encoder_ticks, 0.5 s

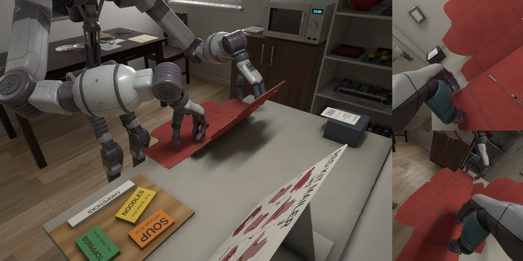R joints 68 36 -53 89 78 -79 -45, 704 -122 41, -2 -15 -99, 8 99 -15, 61, tips 22 17 153, 30 98 155, 6 99 155. L joints 39 34 -20 108 28 -80 23, 705 259 37, -2 0 -100, -100 8 2, 61, tips 21 -18 153, 30 -99 154, 5 -98 154. Torso joints 515. Base. Camera 1247 -659 565, -57 61 -54, 74 67 -2
2816,2453,1446,3063,2936,1151,1531,61,22,17,153,30,98,155,6,99,155,2490,2435,1823,3281,2363,1136,2307,61,21,-18,153,30,-99,154,5,-98,154,515,0,0,2048

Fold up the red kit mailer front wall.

2817,2406,1414,3101,2894,1163,1615,61,22,17,153,30,98,155,6,98,155,2489,2435,1822,3281,2363,1137,2307,61,21,-17,153,30,-98,154,5,-99,154,516,0,0,2048
